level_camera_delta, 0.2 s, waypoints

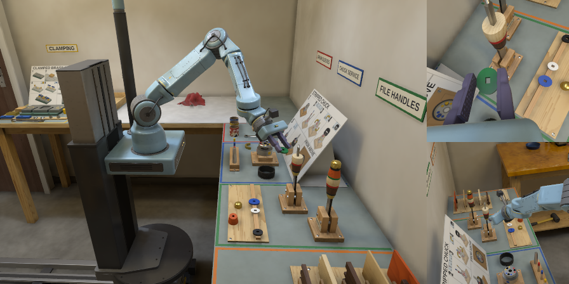R 208 410 862, 47 58 -67, -82 0 -58, 30. Base. Camera 592, -1 41 91, 100 2 0

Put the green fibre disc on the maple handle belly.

R516468494492528496494 B500500500
